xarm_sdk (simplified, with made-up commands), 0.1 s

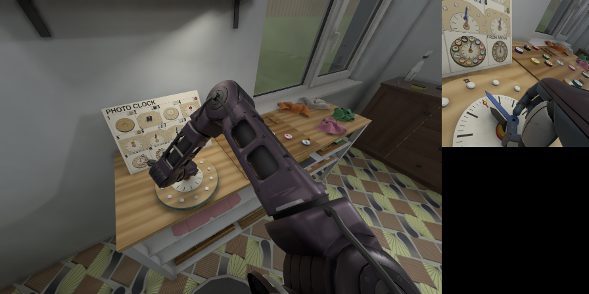R 527 -107 58, 29 5 -96, 38 -92 7, 5, tips 14 26 90, 15 49 91, 6 38 53, -8 36 47, -18 35 42. Base. Camera 124 -43 555, 64 -37 -67, -50 -87 0
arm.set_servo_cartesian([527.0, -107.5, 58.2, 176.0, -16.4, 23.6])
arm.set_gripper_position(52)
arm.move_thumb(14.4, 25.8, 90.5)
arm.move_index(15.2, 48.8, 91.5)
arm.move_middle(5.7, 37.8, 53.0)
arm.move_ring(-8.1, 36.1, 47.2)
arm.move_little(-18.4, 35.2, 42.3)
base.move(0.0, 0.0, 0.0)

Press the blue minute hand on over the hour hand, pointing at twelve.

arm.set_servo_cartesian([527.0, -107.7, 56.2, 176.0, -16.4, 23.6])
arm.set_gripper_position(0)
arm.move_thumb(14.9, 34.7, 85.7)
arm.move_index(17.2, 41.4, 87.1)
arm.move_middle(5.7, 37.8, 52.9)
arm.move_ring(-8.2, 35.3, 47.2)
arm.move_little(-18.1, 35.2, 42.2)
base.move(0.0, -0.2, 0.0)
